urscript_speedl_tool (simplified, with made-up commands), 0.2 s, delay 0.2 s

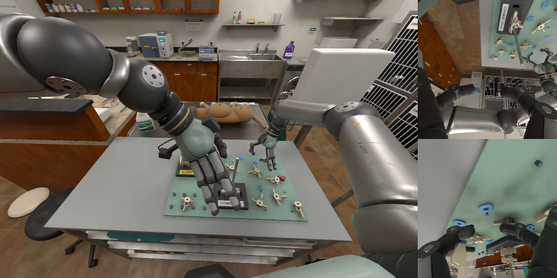R 262 590 499, -38 88 -29, 57 -2 -82, 38, tips 0 -29 129, 23 101 130, 0 27 131, -23 98 133. L 40 270 205, 61 79 -4, 6 0 100, 38, tips 0 29 129, 23 -101 131, 0 -27 131, -23 -101 131. Base. Camera 636, 0 67 74, 100 0 0

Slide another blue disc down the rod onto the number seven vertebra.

right: speedl(in_tool([0.040, 0.001, 0.053, 0.00, 0.00, 0.00]), a=5)
right: rq_move(178)
right: set_thumb([0.000, 0.000, 0.000])
right: set_index([0.000, 0.000, 0.000])
right: set_middle([0.000, 0.000, 0.000])
right: set_ring([0.000, 0.000, 0.000])
left: speedl(in_tool([0.000, 0.000, 0.000, 0.00, 0.00, 0.00]), a=5)
left: rq_move(176)
left: set_thumb([0.000, 0.000, 0.000])
left: set_index([0.000, 0.000, 0.000])
left: set_middle([0.000, 0.000, 0.000])
left: set_ring([0.000, 0.000, 0.000])
set_base([0.000, 0.000, 0.00])
